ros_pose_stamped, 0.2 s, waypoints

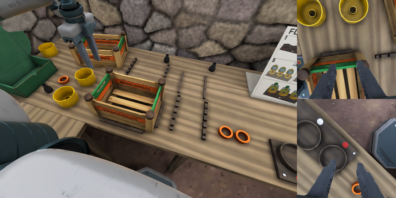R 384 -440 217, 0 0 -100, -65 76 0, 46. L 446 431 213, 1 0 -100, 99 10 1, 46. Base. Head 24 53. Camera 121 29 560, 54 24 -80, 40 -92 0
right_pose: {position: {x: 0.3841, y: -0.4400, z: 0.2170}, orientation: {x: -0.344, y: 0.939, z: 0.000, w: 0.001}}
right_gripper: {position: 0.0457}
left_pose: {position: {x: 0.4460, y: 0.4307, z: 0.2133}, orientation: {x: 0.669, y: 0.743, z: 0.002, w: 0.003}}
left_gripper: {position: 0.0456}
base: {forward: 0.0000, left: 0.0000, turn_left: 0.000}
head: {pan: 0.412, tilt: 0.932}

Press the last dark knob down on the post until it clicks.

right_pose: {position: {x: 0.3842, y: -0.4395, z: 0.2174}, orientation: {x: -0.344, y: 0.939, z: 0.000, w: 0.001}}
left_pose: {position: {x: 0.3841, y: 0.4635, z: 0.2432}, orientation: {x: 0.669, y: 0.743, z: 0.000, w: 0.000}}
